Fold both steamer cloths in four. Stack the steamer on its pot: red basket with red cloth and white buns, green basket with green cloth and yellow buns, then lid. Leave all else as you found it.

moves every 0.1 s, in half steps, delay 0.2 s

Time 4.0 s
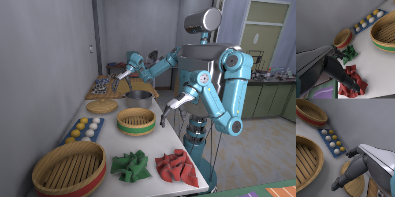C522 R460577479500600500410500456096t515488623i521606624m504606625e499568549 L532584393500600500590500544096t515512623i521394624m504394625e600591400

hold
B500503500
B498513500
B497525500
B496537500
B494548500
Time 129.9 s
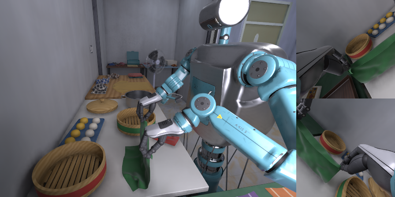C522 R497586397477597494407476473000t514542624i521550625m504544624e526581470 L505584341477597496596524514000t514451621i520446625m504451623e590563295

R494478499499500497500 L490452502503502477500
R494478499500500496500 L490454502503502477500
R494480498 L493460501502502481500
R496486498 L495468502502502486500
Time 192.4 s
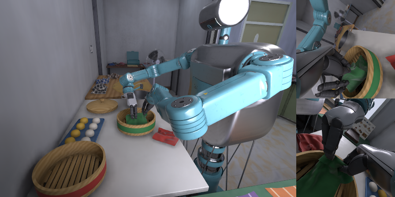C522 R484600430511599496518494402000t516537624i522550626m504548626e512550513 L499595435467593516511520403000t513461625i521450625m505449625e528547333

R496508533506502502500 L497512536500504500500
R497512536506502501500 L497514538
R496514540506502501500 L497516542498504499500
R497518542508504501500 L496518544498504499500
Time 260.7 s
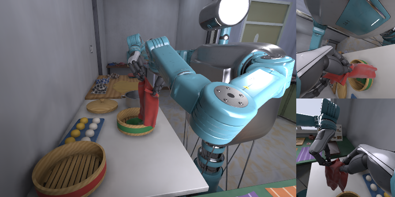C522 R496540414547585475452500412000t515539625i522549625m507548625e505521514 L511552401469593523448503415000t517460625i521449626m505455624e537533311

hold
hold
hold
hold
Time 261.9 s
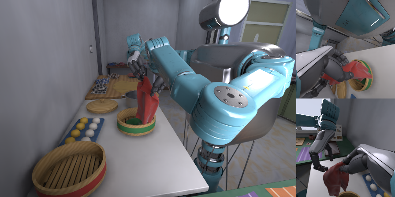C522 R495540414547585474452500412000t515539625i522549625m507548625e505521514 L511553401470593522447503415039t515480624i521427625m504426625e537533311

Lm500501500
L500500500
L512502488500498500500
R499498502 L529506473499494497500
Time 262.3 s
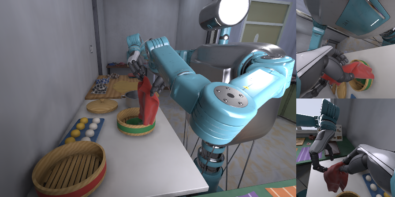C522 R495540414547585475452500412000t515539625i522549625m507548625e506520514 L511553401470593522447503415041t515481624i521426625m504425625e537533311

R500496504 L535508465497490497500
R500494504 L532508466498488495500
R499496506 L520508474498488495500
R498496506 L511508479498488495500
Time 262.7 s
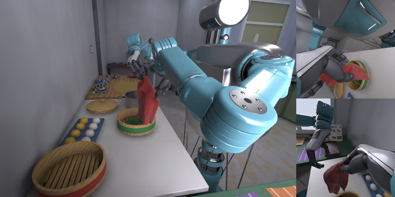C522 R495539415547585475452500412000t515539625i522549625m507548625e506520514 L516554395470593520452503412040t515481624i521426625m504426625e541533306

R498496506 L505508483497486497500
R499496506 L503508482497484497500
R499496506 L500510480496482494500
R499496506 L498510480496480494500
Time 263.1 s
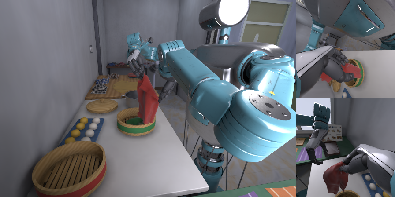C522 R495538416547585475452500412000t515539625i522549625m507548625e506520515 L518556391471594515461503408040t515481624i521426625m504426625e546533301

R499496508 L494510480495478496500
R498496510 L490510478497476497500
R498496510498500499500 L488512477497474497500
R498496510 L484512476495472496500
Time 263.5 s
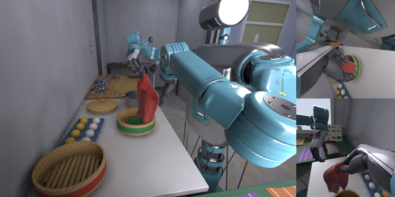C522 R495538417547585475452500412000t515539625i522549625m507548625e507520516 L518558386473596509475501403040t515481624i521426625m504426625e549533298

R498496510501502498500 L481512474495470496500
R498496510501502498500 L479512473495468496500e513488490
R498496510 L476514474495466496500
R498496510498500499500 L472514475495466496500
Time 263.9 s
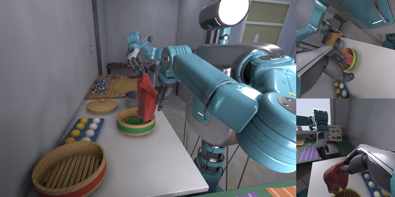C522 R495537419547584474451500413000t515539625i522549625m507548625e508520517 L514560381475597501495499400040t515481624i521426625m504426625e553532296

R497496512499502497500 L468516473495464496500
R497496512 L465516474495462496500
R498496510e507492509 L465518476496462494500
R498496510498502499500 L464518478496462494500
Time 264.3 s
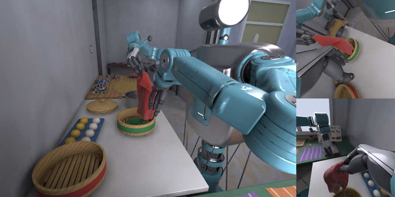C522 R494536422548583473450500413000t515539625i522549625m507548625e509520519 L508563375479597491520496402040t515481624i521426625m504426625e555531295

R500496511 L466518479498462495500
R500496511 L466518483499462493500
R498496510 L465520485501462494500
R498496510501502498500 L463520484501462494500
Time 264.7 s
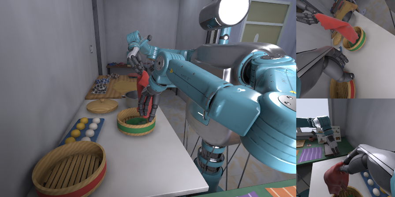C522 R494535424548583471450500414000t515539625i522549625m507548625e510520521 L501567370487598485546492412040t515481624i521426625m504426625e554531295

R499498508 L463520484501464492500
R499496508500502500500 L464518489501464492500
R499498508500502500500 L463518490503464493500
R499498508498502499500 L461520490502464494500
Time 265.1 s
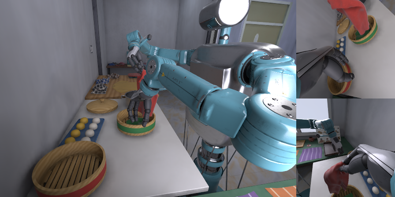C522 R494534426548583471449500414000t515539625i522549625m507548625e511519522 L494571367497599483567489427040t515481624i521426625m504426625e551533297

R499498506498502499500 L462520488502464494500
R499498506500502500500 L463520490503466493500
R499498506501504498500 L465520491503466493500
R499498506 L464520493501466492500
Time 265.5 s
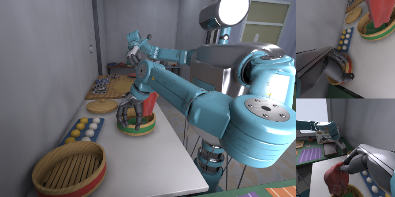C522 R493534427548582470447500415000t515539625i522549625m507548625e512520523 L487575365506599486583487446040t515481624i521426625m504426625e547535301

R499498506 L464520493501468492500e479500519
R499498506500502500500 L464520493502470494500
R499498506 L466522494502470494500
R500498504 L470522494502472494500
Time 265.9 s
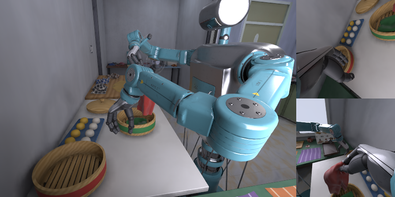C522 R493533428548582469446500416000t515539625i522549625m507548625e513519524 L479579364516598490593482467040t515481624i521426625m504426625e543536305

R500498504 L472522494502472494500
R499498506 L472522494502474494500
R499500506500502500500 L472522494502474496500
R498500506 L474522495500476496500
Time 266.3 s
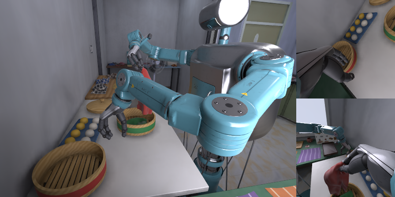C522 R493533429548582469445500416000t515539625i522549625m507548625e514519525 L473584363522598496597478486040t515481624i521426625m504426625e539538309

R498500504 L476522496500478496500
R498500504 L477522497502478496500
R500500504 L480524496502478496500
R500500504 L480528496500480496500
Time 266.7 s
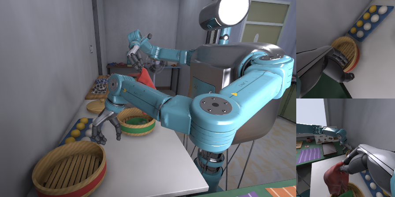C522 R493533430548582468445500417000t515539625i522549625m507548625e514519526 L468589362525597501597475503040t515481624i521426625m504426625e536539314

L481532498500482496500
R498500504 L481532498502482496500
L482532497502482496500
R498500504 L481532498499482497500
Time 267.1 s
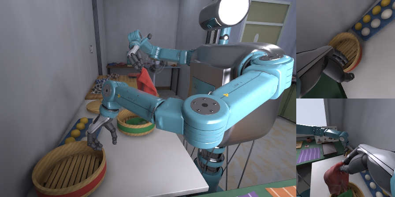C522 R493533431548582468445500417000t515539625i522549625m507548625e515520527 L464595361528596505594471516040t515481624i521426625m504426625e533542319

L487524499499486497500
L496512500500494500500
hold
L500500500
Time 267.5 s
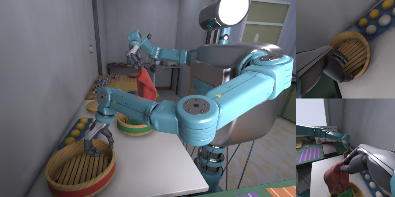C522 R493533432548582469445500417000t515539625i522549625m507548625e515520527 L461600361530595509591469527040t515481624i521426625m504426625e531544324

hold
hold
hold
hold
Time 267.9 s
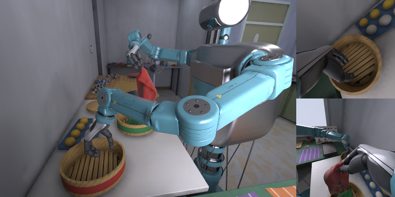C522 R493533432548582468445500417000t515539625i522549625m507548625e515520527 L461600361529595509591469526040t515481624i521426625m504426625e531544323

hold
L517500507
L534500517
L548502521e514502478
L551504522
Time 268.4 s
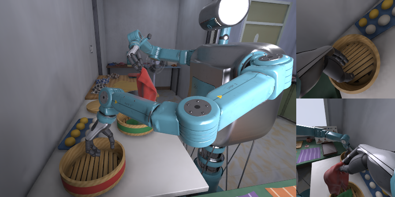C522 R493533432548582468445500417000t515539625i522549625m507548625e515520527 L463600362529595509592470526040t515481624i521426625m504426625e532544323

L551508522
L550514520
L540528513
L528540510
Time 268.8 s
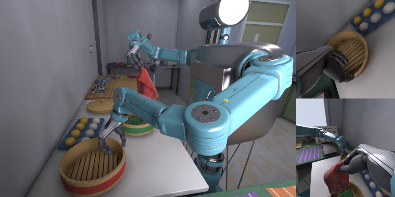C522 R493533432548582468445500417000t515539625i522549625m507548625e515520527 L474601367529595508592470526040t515481624i521426625m504426625e535546318

L515546505
L506540502
L500524500
hold
